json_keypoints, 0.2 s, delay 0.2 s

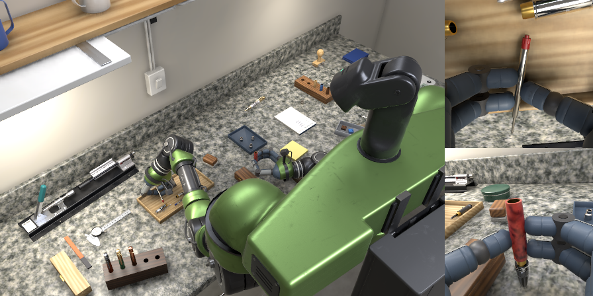R 614 -215 61, 89 46 -5, 46 -89 0, 9, tips 0 -14 130, 12 12 130, -12 12 130. L 704 123 8, 19 -1 -98, 9 100 0, 2, tips 0 10 129, 12 -9 131, -12 -10 130. Base. Camera -263 502 1206, 60 -40 -70, -56 -83 -1
{"right": {"points": [507.2, -269.5, 67.0, 607.1, -201.8, 60.9, 620.4, -227.6, 60.8], "thumb": [0.0, -13.7, 129.6], "index": [11.5, 12.4, 130.1], "middle": [-11.5, 12.5, 130.2]}, "left": {"points": [681.1, 124.4, 126.3, 705.1, 133.8, 8.5, 703.2, 112.0, 8.5], "thumb": [0.0, 9.6, 129.2], "index": [11.5, -8.9, 130.8], "middle": [-11.5, -9.9, 130.0]}, "base": [0.0, 0.0, 0.000]}

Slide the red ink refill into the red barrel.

{"right": {"points": [507.2, -269.4, 67.1, 609.1, -205.7, 61.0, 618.3, -223.5, 60.9], "thumb": [0.0, -9.6, 127.3], "index": [11.5, 9.1, 128.5], "middle": [-11.5, 9.2, 129.1]}, "left": {"points": [680.8, 124.9, 147.8, 704.7, 133.3, 30.1, 703.0, 113.3, 30.0], "thumb": [0.0, 6.3, 127.6], "index": [11.5, -6.6, 129.5], "middle": [-11.5, -7.8, 128.8]}, "base": [0.0, 0.1, 0.000]}
